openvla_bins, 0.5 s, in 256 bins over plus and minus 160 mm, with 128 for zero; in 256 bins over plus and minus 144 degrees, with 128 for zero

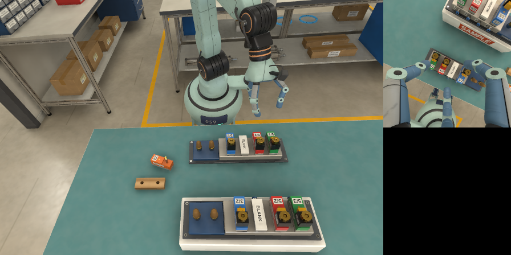R 227 -68 701, 21 87 45, -97 12 22, 75, tips 0 -45 147, 39 22 146, -39 23 147. Base. Camera 758, -8 -65 -76

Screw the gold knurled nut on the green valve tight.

done
